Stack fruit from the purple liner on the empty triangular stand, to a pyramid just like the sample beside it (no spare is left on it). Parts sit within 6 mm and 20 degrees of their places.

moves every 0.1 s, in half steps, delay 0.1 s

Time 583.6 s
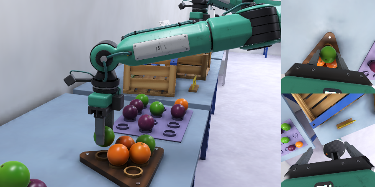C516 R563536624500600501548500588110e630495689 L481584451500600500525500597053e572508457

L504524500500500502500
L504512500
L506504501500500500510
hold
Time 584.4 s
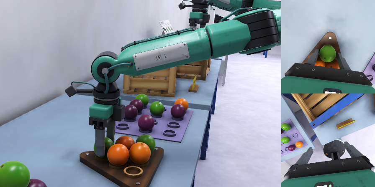C516 R563536624500600501548500588110e630495689 L481590451500600500525500597063e571510458

hold
L504478500500500502505
L504458502
L507434511
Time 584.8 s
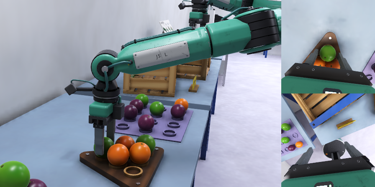C516 R563536624500600501548500588110e630495689 L481587451499600500525500597068e572510458

L514424525500502500500
L525434554500508500500
L535454583500512500500e518480478
L541476600500516498500e513484485
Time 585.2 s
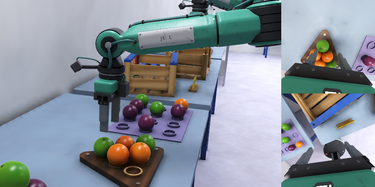C516 R563536624500600501548500588110e630495689 L484574458499600500528500596068e576505452

L543490602500518498500
L545500602500518498500
L545502606502518500500
L545502604502518500500
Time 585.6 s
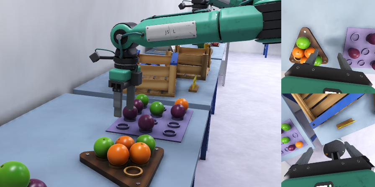C516 R563536624500600501548500588110e630495689 L492573479500600500540500592068e579502449

L545500604502518500500
L545500606500518498500e480498518
L543500604500518498500e476496524
L543500604500518500500e476498526
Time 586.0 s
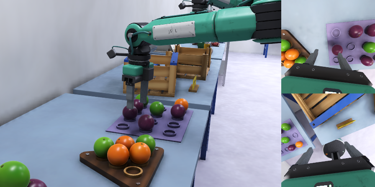C516 R563536624500600501548500588110e630495688 L501573501500600500551500586068e578503450

L545500602502518500500e471498530
L545502602502518500500
L543502602500518500500
L543502602500516500500
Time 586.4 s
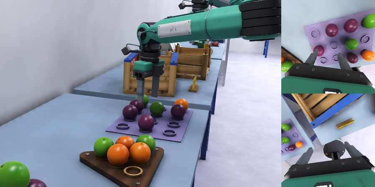C516 R563536624500600501548500588110e630495688 L509574522499600500562500578068e573502455

L543504600500514498500
L538510588502510498500
L532516573502506500500
L520524542e479504532
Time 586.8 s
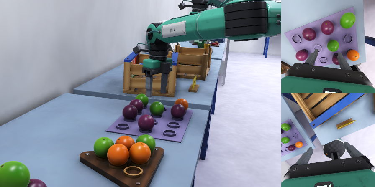C516 R563536624500600501548500588110e630495688 L517576542500600500569500572068e567503464

L510524519
L504516504
hold
hold
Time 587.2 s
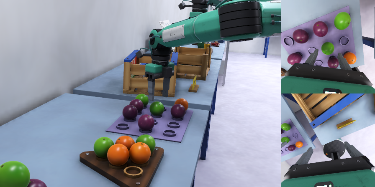C516 R563536624500600501548500588110e630495688 L519581546500600500569500572068e564504468

hold
L502512500
L500530498498500500497
L502544498
L502546500500502500497
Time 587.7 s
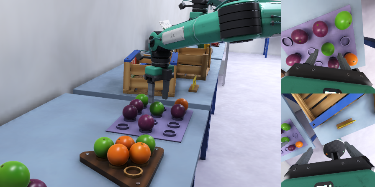C516 R564536624500600501548500588110e630495688 L519584546500600500569500572065e564505468

L502536500
L504526498500500500497
L504512500
L504504500500500500497
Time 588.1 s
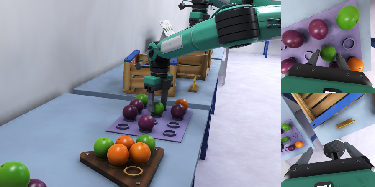C516 R563536624500600501548500588110e630495688 L518592545500600500570500572059e563508469

hold
L502498500500500500497
hold
L502494500500500500497
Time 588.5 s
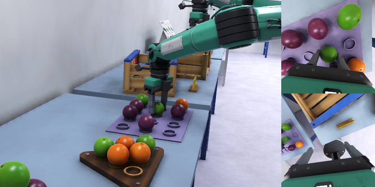C516 R563536624500600501548500588110e630495688 L518593545500600500570500572055e563509470

L502476500
L502456500500500502497
L501430492500500502497
L498416478500502500497e512468477
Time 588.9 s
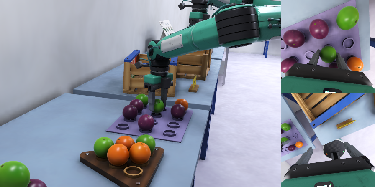C516 R563536624500600501548500588110e630495688 L518589545500600500570500572053e564508469

L493424445500506500497
L490444415500510500497
L487468394500512500497
L486486388500516500500
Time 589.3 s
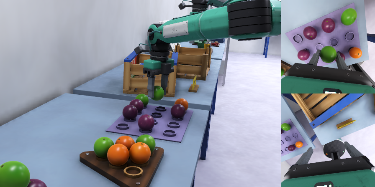C516 R563536624500600501548500588110e630495688 L517575535500600500573500569053e570502460

L484494386498516500497
L484494388498516500500
L484494388498516500500
L484494386500518502500
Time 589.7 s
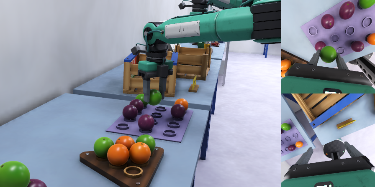C516 R563536624500600501548500588110e630495688 L513573511500600500580500560053e580503448

L484494386500518502497
L484494386500516500500
L484494386498516500500
L486494386498516502500
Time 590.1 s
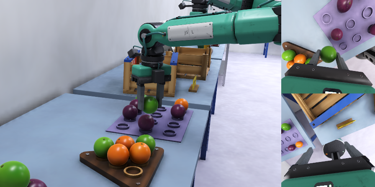C516 R563536624500600501548500588110e630495688 L509573487500600501587499550053e589503441

L486492390500516502500
L484494388500516500500
L484494388498516500500
L484494386498516502500
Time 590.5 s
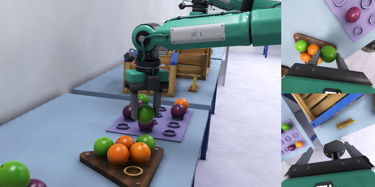C516 R563536624500600501548500588110e630496689 L506572464500600501592499539053e594503437

L484498388498516502500
L488506392498514502500
L490524413498510500500
L494538437500506500500e474504516
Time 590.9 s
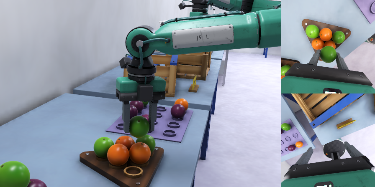C516 R563536624500600501548500588110e630496689 L502573440500600500596500529053e594503436

L497542468e477502514
L501534488e483504511
L502518500e487504507
L502506502e489502507
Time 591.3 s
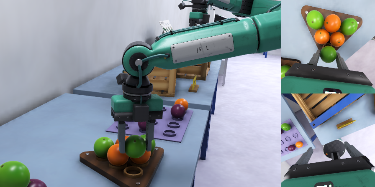C516 R563536624500600501548500588110e630495689 L501581431500600501597499526053e591504439

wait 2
L504496500
hold
L504498500
L502512496
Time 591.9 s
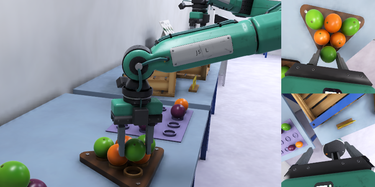C516 R563536624500600501548500588110e630495689 L501583431500600500596500526053e591504439

L503526490
L503530492498500502500
L504524498
L504514502
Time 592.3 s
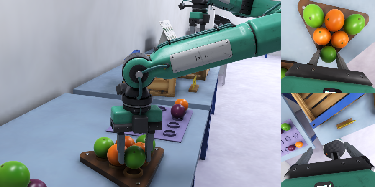C516 R563536624500600501548500588110e630495689 L501587430500600500596500526053e590504440

L504504502500500500510
L502498502
hold
hold
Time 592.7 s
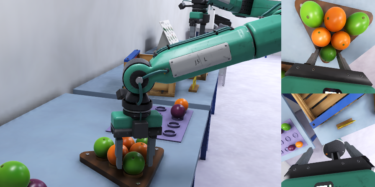C516 R563536624500600501548500588110e630495689 L501590430500600499596500526063e589505440

hold
hold
L504478500500500500505
L504460502
L505438514
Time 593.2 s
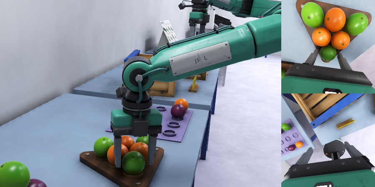C516 R563536624500600501548500588110e630495689 L501587430500600500596500526068e589505440

L505430533
L508440563
L510460591
L513478606
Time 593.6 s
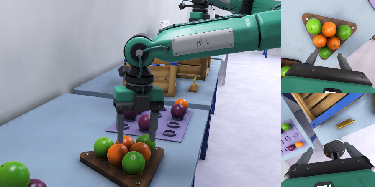C516 R564536624500600501548500588110e630495689 L502576439500600499596501526068e593503437

L514488610
L514494610502500500500
L514496610
L514496610
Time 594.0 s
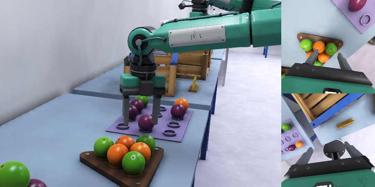C516 R563536624500600501548500588110e630495689 L504574461499600499596501526068e593503437

L514494610
L512494610e464496525
L514496610e459494528
L512498608e459498532
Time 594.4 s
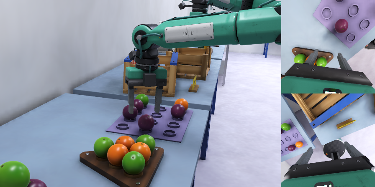C516 R563535624500600501548500588110e630495688 L506573484499600499596501526068e588503441

L513504604e459502534
L512516587e461502535
L510526567
L507532537
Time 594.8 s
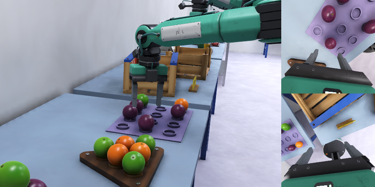C516 R563536624500600501548500588110e630495688 L508576504499600499596501526068e581502447

L505528514
L502516502
L504506500
hold
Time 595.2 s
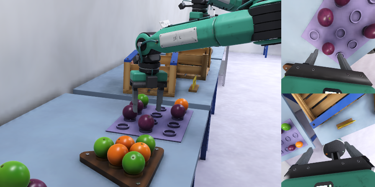C516 R563536624500600501548500588110e630495688 L508581507500600499596501526068e578503450

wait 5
L502498500
hold
L502498500
L502496500
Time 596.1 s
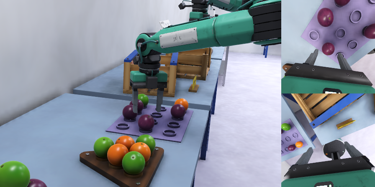C516 R563536624500600501548500588110e630495688 L508581507500600500596501526068e578504450

hold
L502498500
L504512498
L504528498502500498497
L504540498
L502544500500500500497
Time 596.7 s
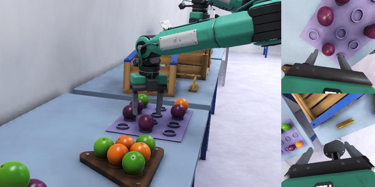C516 R563536624500600501548500588110e630495688 L508584507500600500596500526066e578504450

L504536500500500502497
L504526500500500500497
L504510500500500500497
L502502500500500500497
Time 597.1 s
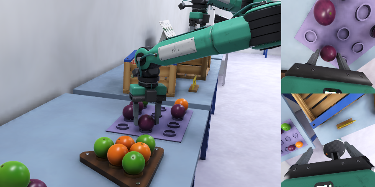C516 R563536624500600501548500588110e630495688 L508592506500600500596500526060e577506451

L502498500500500502497
L502498500500500500497
L504498500500500500497
L502494500500500500497
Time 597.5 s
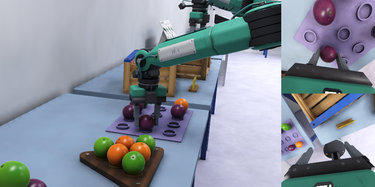C516 R563536624500600501548500588110e630495688 L508593506500600500596500526055e577506452

L502476500
L502454500500500500497
L502428496500500500497
L501410486500500500497e511478487
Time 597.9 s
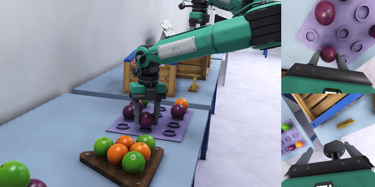C516 R563536624500600501548500588110e630495688 L508589506500600500596500526053e577506451

L496410457500500502497
L491422427500500502497
L489448403500500500497
L486470390498500500497
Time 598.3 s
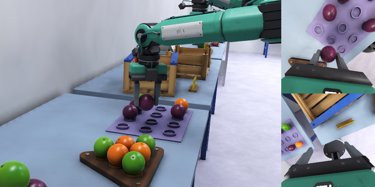C516 R563536624500600501548500588110e630495689 L507572498500600501596500526052e583502445

L486484388498500500497
L486488386498500500497
L486488384
L486488384500500500497
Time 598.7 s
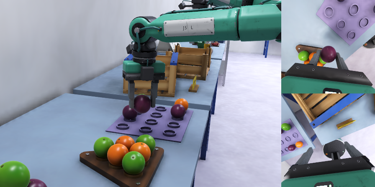C516 R563536624500600501548500588110e630495689 L504568475500600500596500526052e589502440

L486490386
L486490386
L489498401
L491506419498498502500
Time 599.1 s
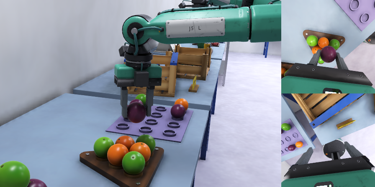C516 R563536624500600501548500588110e630495689 L500566450501600501596499526052e592502438

L495518449
L498522474
L501518492
hold
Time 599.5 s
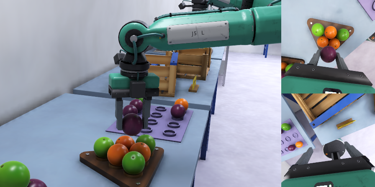C516 R563536624500600501548500588110e630495689 L498570438500600501596500527052e591502439

hold
L504496502
hold
hold
